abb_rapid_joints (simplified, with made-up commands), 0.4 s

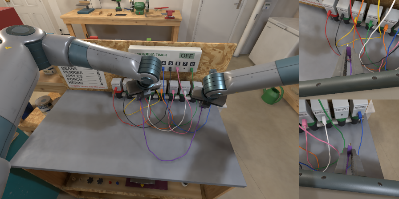R joints 106 37 -124 120 -122 71 -69, 637 -237 159, 47 -17 -87, -34 -94 0, 12. L joints 99 21 -102 115 68 -94 120, 613 88 218, 44 22 -87, 43 -90 -1, 13. Torso joints 801. Base. Head 4 44. Camera 139 4 670, 71 5 -70, 7 -100 0
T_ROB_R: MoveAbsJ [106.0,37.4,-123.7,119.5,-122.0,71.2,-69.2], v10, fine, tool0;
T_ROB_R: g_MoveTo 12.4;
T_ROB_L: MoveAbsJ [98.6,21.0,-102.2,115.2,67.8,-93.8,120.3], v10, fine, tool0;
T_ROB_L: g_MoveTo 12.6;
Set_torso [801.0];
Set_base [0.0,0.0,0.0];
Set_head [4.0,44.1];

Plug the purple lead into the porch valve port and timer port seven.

T_ROB_R: MoveAbsJ [104.9,39.6,-125.7,108.7,-121.6,55.5,-91.7], v150, fine, tool0;
T_ROB_R: g_MoveTo 0.4;
T_ROB_L: MoveAbsJ [99.7,11.1,-99.7,101.2,68.2,-87.1,103.8], v300, fine, tool0;
T_ROB_L: g_MoveTo 0.0;
Set_torso [802.0];
Set_base [-0.1,0.0,0.0];
Set_head [3.9,44.1];
